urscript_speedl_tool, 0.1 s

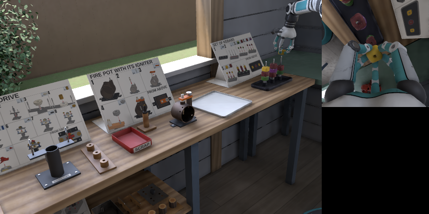R 726 467 1846, -13 98 12, 68 0 73, 33, tips 0 -26 146, 22 -8 146, 14 20 147, -14 18 146, -24 -8 147. Base. Camera 665, -3 40 92, 100 7 0

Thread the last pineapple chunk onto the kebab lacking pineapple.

speedl(in_tool([-0.006, -0.009, 0.033, 0.00, 0.00, 0.00]), a=5)
rq_move(226)
set_thumb([0.000, 0.000, 0.000])
set_index([0.000, 0.000, 0.000])
set_middle([0.000, 0.000, 0.000])
set_ring([0.000, 0.000, 0.000])
set_little([0.000, 0.000, 0.000])
set_base([0.000, 0.000, 0.00])
